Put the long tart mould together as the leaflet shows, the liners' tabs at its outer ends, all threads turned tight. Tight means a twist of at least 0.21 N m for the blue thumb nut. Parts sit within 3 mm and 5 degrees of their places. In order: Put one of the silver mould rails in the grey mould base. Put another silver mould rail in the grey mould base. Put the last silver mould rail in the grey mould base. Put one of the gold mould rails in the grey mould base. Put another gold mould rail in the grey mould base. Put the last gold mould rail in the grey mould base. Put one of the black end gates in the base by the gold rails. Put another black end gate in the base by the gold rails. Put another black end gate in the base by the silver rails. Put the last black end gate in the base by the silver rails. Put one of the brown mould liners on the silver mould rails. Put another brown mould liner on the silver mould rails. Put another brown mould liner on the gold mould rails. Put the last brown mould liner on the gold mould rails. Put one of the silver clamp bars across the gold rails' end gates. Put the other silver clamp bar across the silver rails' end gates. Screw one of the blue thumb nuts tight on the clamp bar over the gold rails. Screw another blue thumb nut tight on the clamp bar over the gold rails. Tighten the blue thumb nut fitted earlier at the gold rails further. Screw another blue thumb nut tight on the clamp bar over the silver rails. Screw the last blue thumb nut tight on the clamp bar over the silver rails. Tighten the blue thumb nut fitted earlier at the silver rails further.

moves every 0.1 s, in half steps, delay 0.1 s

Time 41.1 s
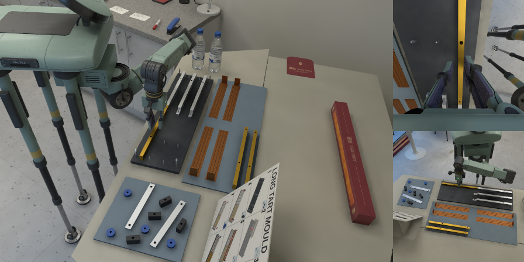C544 R472718476500600500403500525024e494676562

R584486472500500500500
R603498466
R615500462
R618500461
R619502462
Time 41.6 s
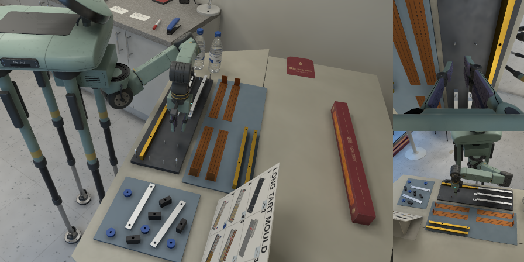C544 R497714467499600500403499525024e499677555

R618502461
R622502459
R622502459
R619502460
R612500462
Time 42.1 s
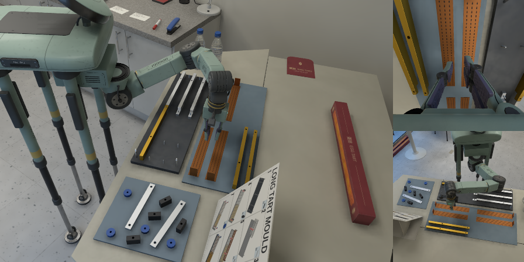C544 R529714457499600500403499525024e506680542

R609502463
R597508467
R577516475
R546528485
R520538492
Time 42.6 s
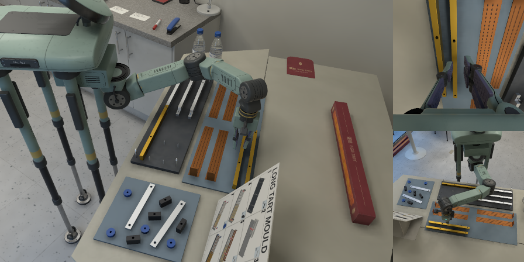C544 R553717449499600500403499525024e510682524

R507528497
hold
hold
hold
R500512500
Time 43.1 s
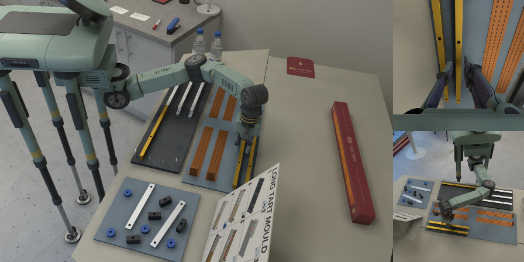C544 R555721448500600500403500525024e511684524

R500526500
R500532500
R500532500
R498524499
R500518500
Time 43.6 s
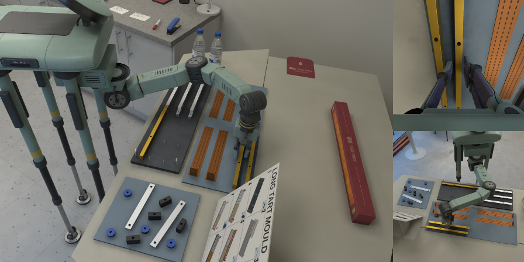C544 R555728448500600500403500525023e512687525

R500510500
hold
hold
R500500500500500500476
hold
hold
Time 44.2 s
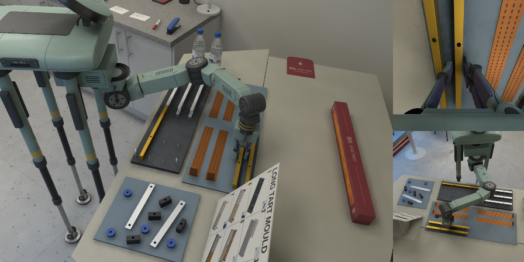C544 R555730448500600500403500525022e512688526

hold
hold
hold
hold
hold
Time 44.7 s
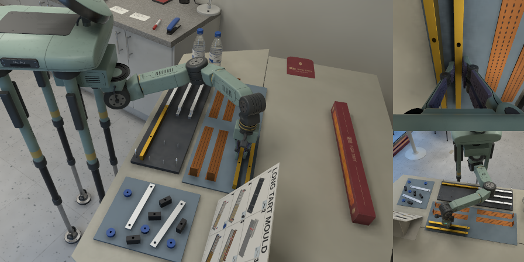C544 R555730448500600500403500525014e512689526

hold
hold
R500478500
R498452499
R490428500
